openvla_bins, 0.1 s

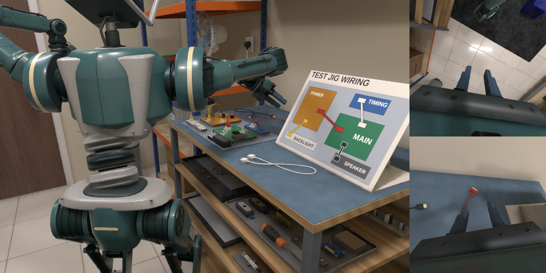R 337 -147 1344, 81 57 13, 30 -22 -93, 43. L -542 -203 1181, 4 94 33, -77 24 -60, 30. Base. Camera 424, -4 -94 -33

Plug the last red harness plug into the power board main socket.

136 131 132 147 145 135 99 128 128 128 128 128 128 69 128 128 128
